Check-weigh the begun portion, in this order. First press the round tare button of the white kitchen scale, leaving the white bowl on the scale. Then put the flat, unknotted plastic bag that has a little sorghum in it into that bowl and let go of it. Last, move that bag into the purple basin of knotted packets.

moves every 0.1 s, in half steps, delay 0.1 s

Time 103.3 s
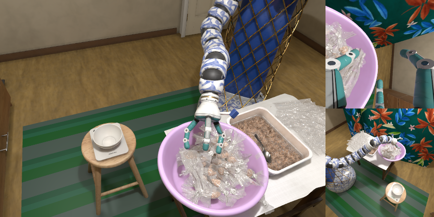C544 R535660375487556418410459487104t500440646i552530647m448530646e563654487

R502474520
hold
hold
hold
hold
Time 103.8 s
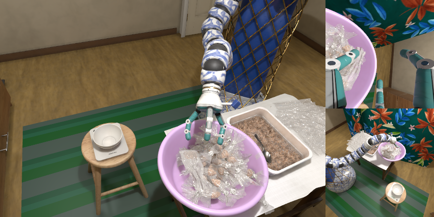C544 R535655378486556418410459487104t500440646i552530647m448530646e566652487

hold
hold
hold
hold
hold
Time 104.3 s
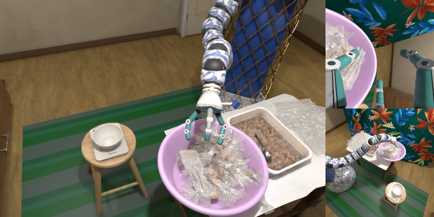C544 R535655378486556418410459487104t500440646i552530647m448530646e566652487

hold
